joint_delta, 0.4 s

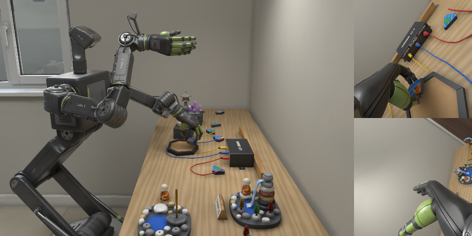R joints 85 20 -32 110 20 -90 142, 558 -95 535, 72 67 15, 69 -69 -23, 96, tips 15 -12 123, 21 106 124, 4 106 125, -13 107 122, -28 104 102. L joints 60 21 -60 102 23 -104 55, 535 91 54, 3 19 -98, -100 -4 -4, 31, tips 15 -23 124, 24 -68 126, 6 -70 125, -10 -42 58, -22 -41 52. Torso joints 328. Base. Camera 906 -1349 579, -28 92 -27, 96 29 -1

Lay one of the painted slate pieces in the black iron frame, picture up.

L489499494500485506514485t500494499i499504499m500504499r500500500l501501501 B500500500
